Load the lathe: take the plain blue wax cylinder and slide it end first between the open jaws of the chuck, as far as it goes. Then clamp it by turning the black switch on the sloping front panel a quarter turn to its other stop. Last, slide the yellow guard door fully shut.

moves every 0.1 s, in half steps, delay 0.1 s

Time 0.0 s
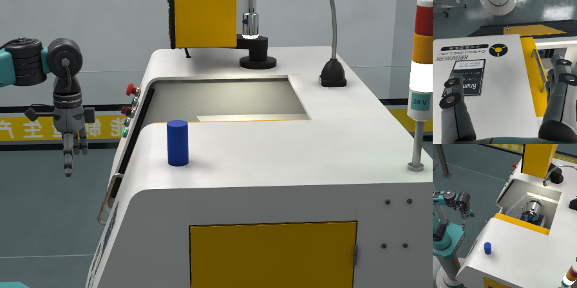C520 R419638614501600500494500600106t500436622i519562623m500562623r481562623

hold
R502498498501508496500t500503500i500496500m500496500r500496500
R507494493503518492500t500507500i500493500m500493500r500493500
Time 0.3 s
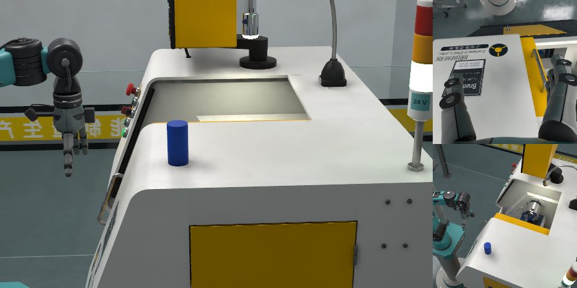C520 R419638614502600500496500600106t500437622i519561623m500561623r481561623

R515488486505536485500t500510500i500490500m500490500r500490500
R523482482508554475500t500511499i500490499m500490499r500490499
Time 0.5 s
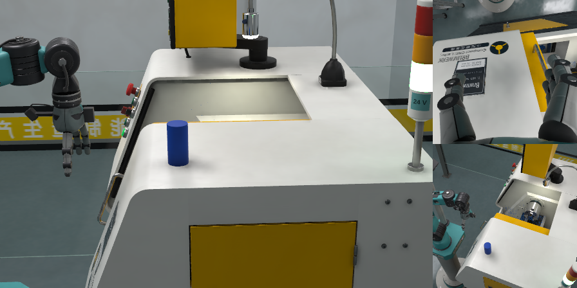C520 R421637613507600502508498600098t500442622i519555624m500555624r481555624

R530476477513570470500t500509499i500490499m500490499r500490499
R537472472520580467500t500508500i500490500m500490500r500490500
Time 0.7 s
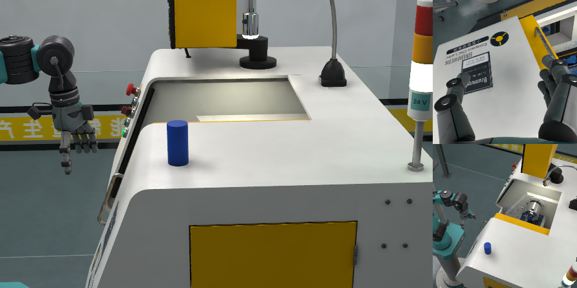C520 R424634611519598503532491594085t500449622i519549623m500549623r481549623

R540470468526584466500t500506500i500495500m500495500r500495500
R540468466531586465500t500506500i500495500m500495500r500495500
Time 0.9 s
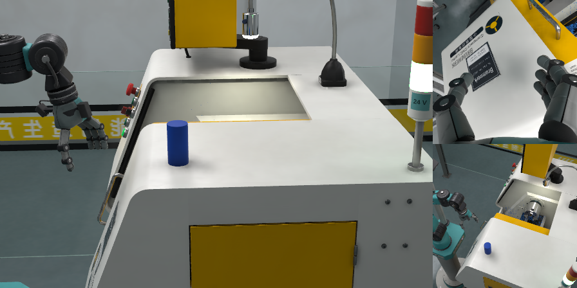C520 R429631607532595504558477578077t500452622i519544623m500544623r481544623

R542466467535586463500t500504500i500499500m500499500r500499500
R542464467539584464500i500495500m500495500r500495500
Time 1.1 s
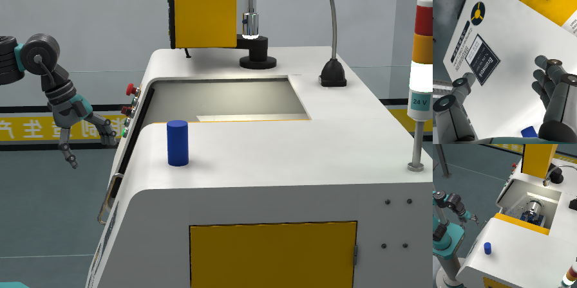C520 R434627604546589504575460553073t500455622i519542623m500542623r481542623

R543466465543582463500t500498499i500498500m500498500r500498500
R543466465547580462500t500501499
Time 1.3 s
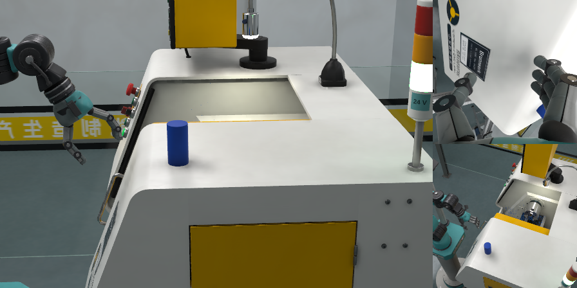C520 R439624600558582502579443522071t500455622i519540623m500540623r481540623

R543464463554576461500t500503500i500499500m500499500r500499500
R543464463558570459500t500513500i500494500m500494500r500494500
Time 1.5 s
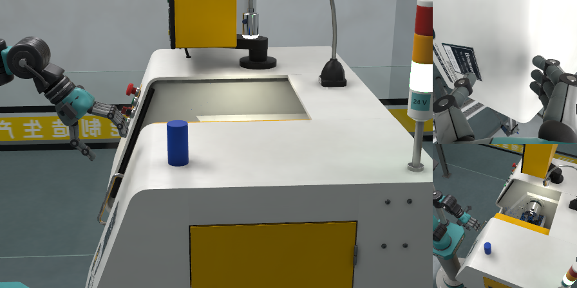C520 R443620596569572499572431488070t500455622i519540623m500540623r481540623

R541464463560568458500t500503500i500501500m500501500r500501500
R541466463562562456500i500502500m500502500r500502500
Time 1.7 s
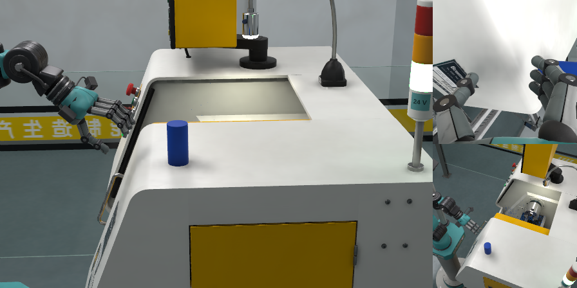C520 R448615592579562495553428455062t500461622i519538623m500538623r481538623

R541468463567556451500i500503500m500503500r500503500
R539468460570550447500
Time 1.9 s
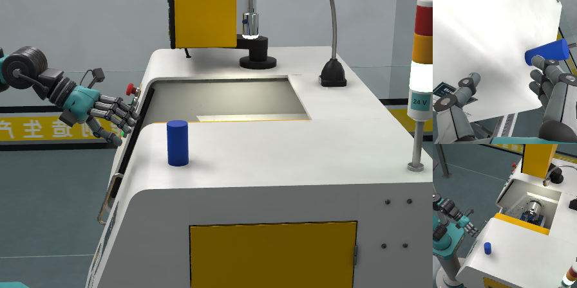C520 R453611588587548491529435429066t500459622i519540623m500540623r481540623

R537470462568542447500
R537474462568534445500
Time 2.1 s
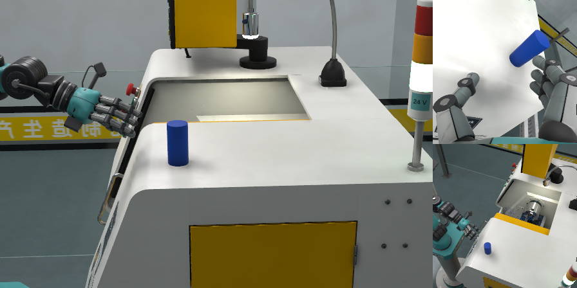C520 R457608583593533487505453412067t500458622i519540623m500540623r481540623

R530478467562526446500
R523482472553518452500
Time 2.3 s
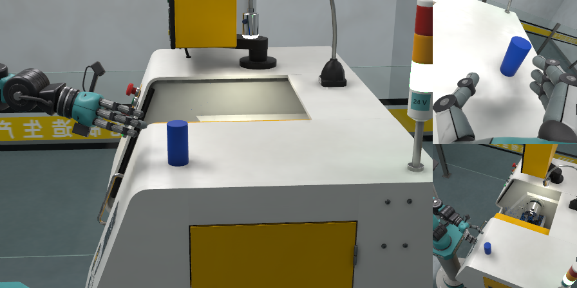C520 R460605580597518484488475404067t500458622i519540623m500540623r481540623

R516486480539510462500
R511492486525506472500
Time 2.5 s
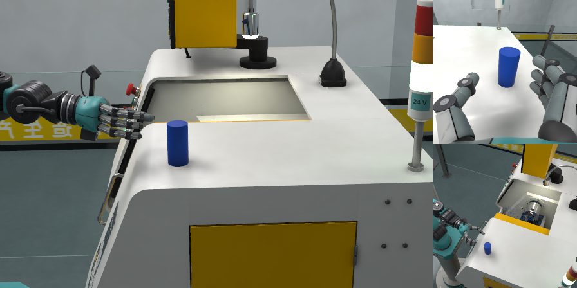C520 R462603577598506482482493402067t500458622i519540623m500540623r481540623

R503496492513502484500
R503500496
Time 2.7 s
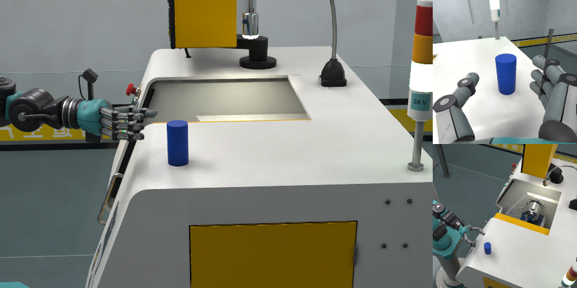C520 R463603576598501481481499402067t500458622i519540623m500540623r481540623

hold
hold
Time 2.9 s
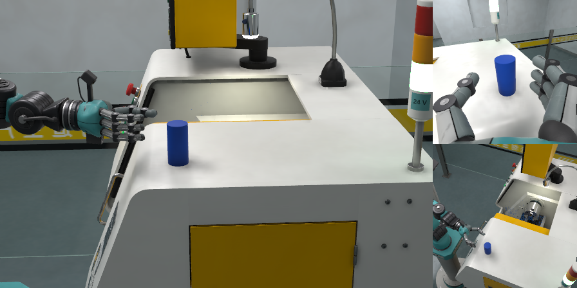C520 R463603576598500481481500402067t500458622i519540623m500540623r481540623

hold
R508502499t500504500i500496500m500496500r500496500
R517506497500502500500t500506500i500497500m500497500r500497500
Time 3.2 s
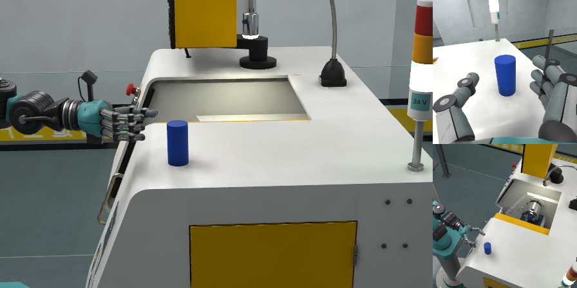C520 R464603576598500481481500402066t500459622i519540623m500540623r481540623

R531512495t500502500i500499500m500499500r500499500
R540514493t500501500i500499500m500499500r500499500
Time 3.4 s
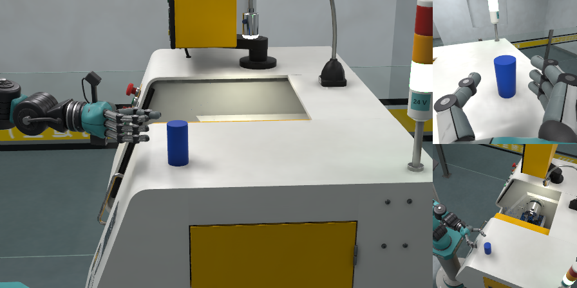C520 R467604576598500480480500402061t500462622i519538623m500538623r481538623

R546512492t500507500i500495500m500495500r500495500
R544508491t500499500i500499500m500499500r500499500
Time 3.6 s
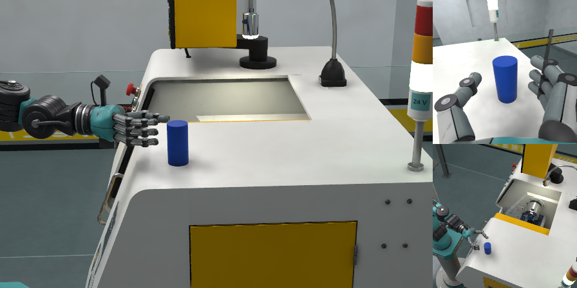C520 R471605575598500480480500402060t500462622i519537623m500537623r481537623

R536506494t500499500
R521502496t500498500i500501500m500501500r500501500
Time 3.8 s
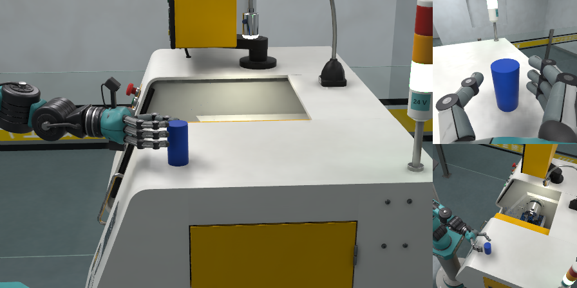C520 R476606574598500480480500402058t500463622i519536623m500536623r481536623

R511500498t500499500
hold
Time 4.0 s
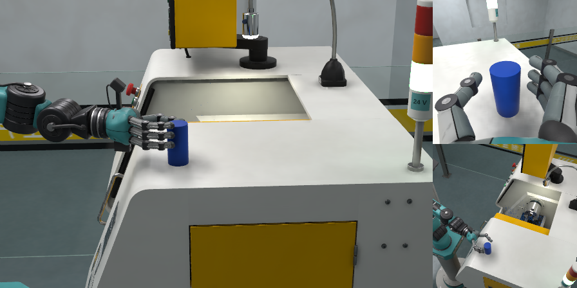C520 R477606574598500480480500402059t500462622i519536623m500536623r481536623

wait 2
Rt500503500i500496500m500496500r500496500
Rt500507500i500493500m500493500r500493500
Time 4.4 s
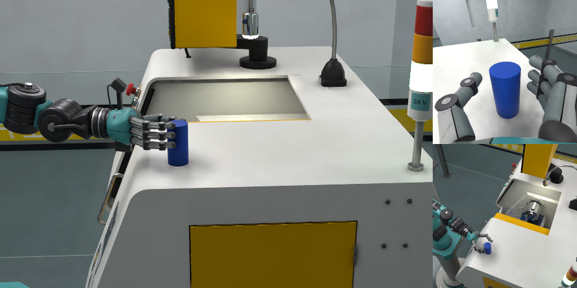C520 R477606574598500480480500402058t500462622i519536623m500536623r481536623

Rt500510500i500490500m500490500r500490500
Rt500512500i500489500m500489500r500489500
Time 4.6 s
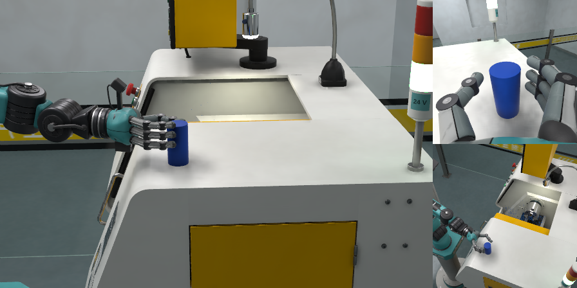C520 R477606574598500480480500402049t500467622i519531623m500531623r481531623

Rt500512500i500489500m500489500r500489500
Rt500506499i500497500m500497500r500497500
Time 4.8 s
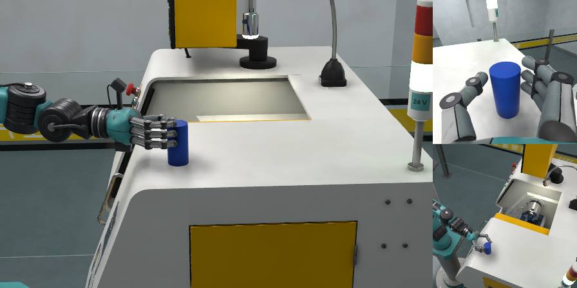C520 R477606574598500480480500402037t500473622i519525623m500525623r481525623

Rt500513496i500494498m500494498r500494498
Rt500522491i500491497m500489496r500489496
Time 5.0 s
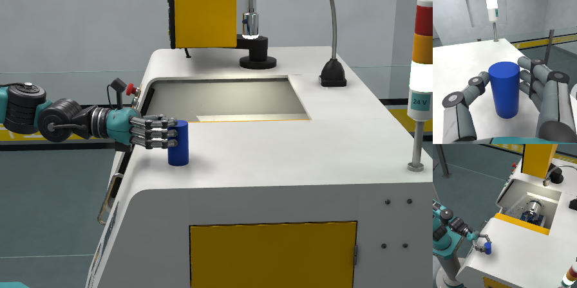C520 R477606574598500480480500402036t500474622i519522623m500525623r481525623

Rt500523491i500490497m500487496r500487496
Rt500524491i500490498m500483496r500484496
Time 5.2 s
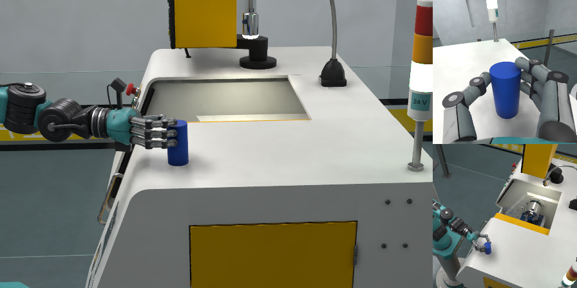C520 R477606574598500480480500402034t500477621i519516621m500526623r481525623

Rt500522492i500494499m500482496r500483496
Rr500482496
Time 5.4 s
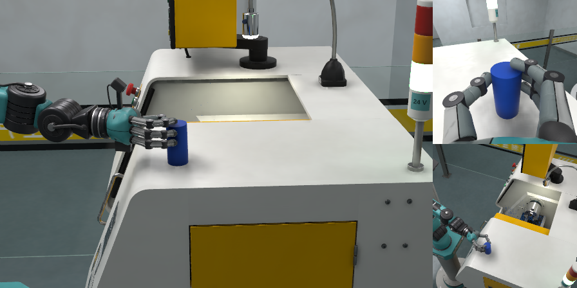C520 R477606574598500480480500402034t500478620i519511620m500526623r481526623

Ri500499500m500481495
R502494502t500520493i500501500r500483496
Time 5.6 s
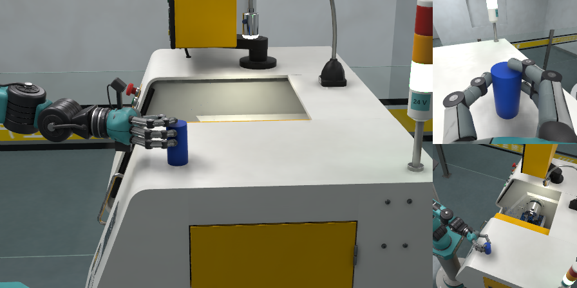C520 R477606574598500480480500402034t500478620i519510620m500526623r481526623

R505482509496498501500t500519493m500482495
R509472530485494505500t500518494
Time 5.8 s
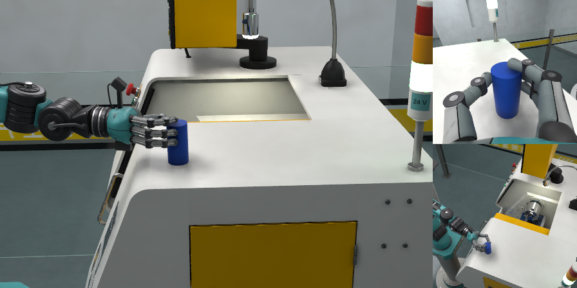C520 R477604574598500481481498402034t500478621i519511620m500526623r481526623

R516472562472488509500m500483496r500484496
R519478589461482514500
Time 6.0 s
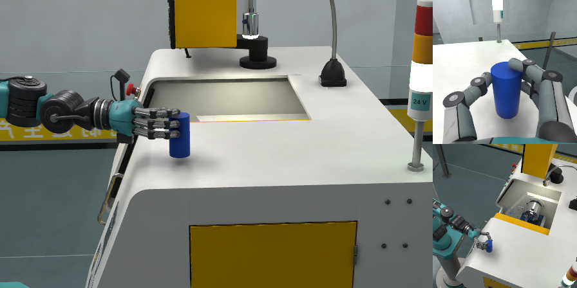C520 R479601581599502485485488402034t500477621i519511620m500526623r481525623

R522486607453478514500
R522492618447474513500
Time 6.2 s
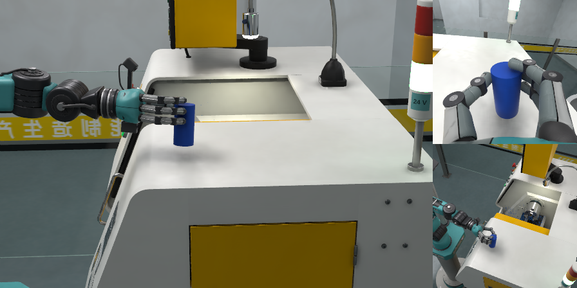C520 R481600592599506492494471405034t500477621i519511620m500526623r481525623

R519496621445474511500
R517498621446474507500
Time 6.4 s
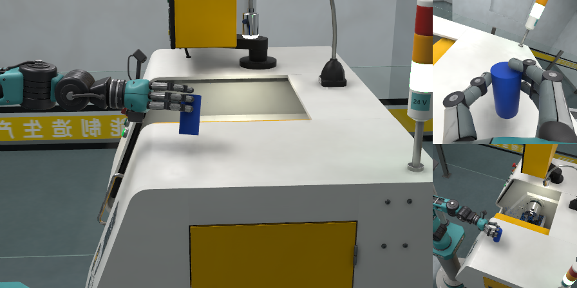C520 R483599605600509499504452412034t500477621i519511620m500526623r481525623

R517502621446474505500
R516506618445474503500
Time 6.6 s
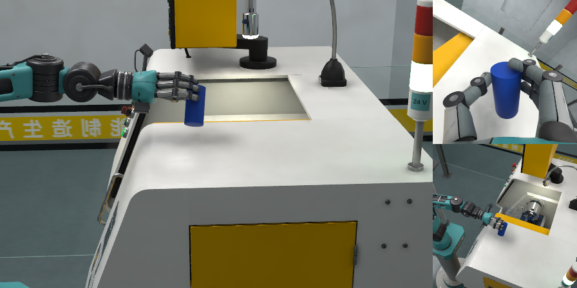C520 R485600618599512507513436424034t500477621i519511620m500526623r481525623

R516510620441474500500
R518516619438476497500
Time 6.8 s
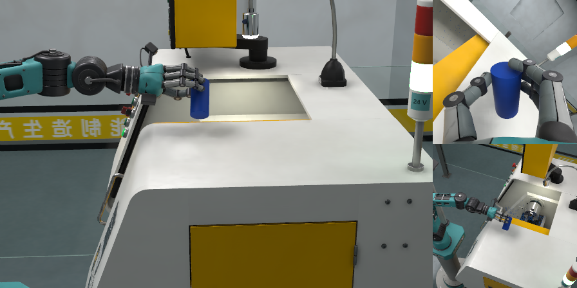C520 R487601631598514513519421442034t500477621i519511620m500526623r481525623

R520522619432478496500t500517495i500501501r500485496
R523534614422478492500
